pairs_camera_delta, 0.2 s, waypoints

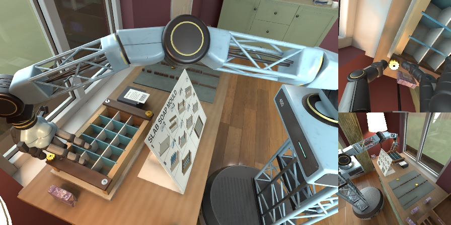R -420 151 670, -6 69 72, 100 3 5, 36, tips 0 -31 176, 30 125 157, 0 29 179, -30 125 156. Base. Camera 726, 6 -69 -72

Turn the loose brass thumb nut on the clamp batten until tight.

position x=+0 y=+0 z=-1 rotation rx=+0.2 ry=-1.1 rz=-1.1 grip=+1 thumb thumb_x=+0 thumb_y=+0 thumb_z=+0 index index_x=+0 index_y=+0 index_z=+0 middle middle_x=+0 middle_y=-1 middle_z=+0 ring ring_x=+0 ring_y=+0 ring_z=+0
